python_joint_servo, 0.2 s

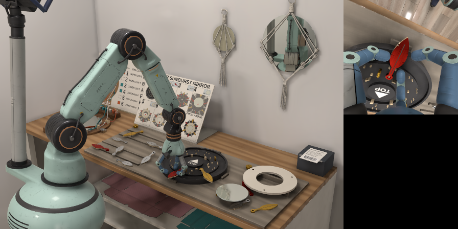R joints 21 29 119 3 26 -106, 359 -159 44, -5 -2 -100, 13 99 -2, 42, tips 0 -30 132, 26 14 133, -25 14 132. Torso joints 259. Base. Camera -853 -1163 950, 71 59 -38, 63 -77 -2
arm.servo_j([0.367, 0.513, 2.079, 0.046, 0.451, -1.843])
arm.gripper.move(0.042)
arm.move_thumb(0.000, -0.030, 0.132)
arm.move_index(0.026, 0.014, 0.133)
arm.move_middle(-0.025, 0.014, 0.132)
torso.move(0.259)
base.move(0.000, 0.000, 0.000)

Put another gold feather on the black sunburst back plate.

arm.servo_j([0.348, 0.449, 2.075, 0.037, 0.518, -1.810])
arm.gripper.move(0.045)
arm.move_index(0.026, 0.016, 0.132)
arm.move_middle(-0.027, 0.015, 0.132)
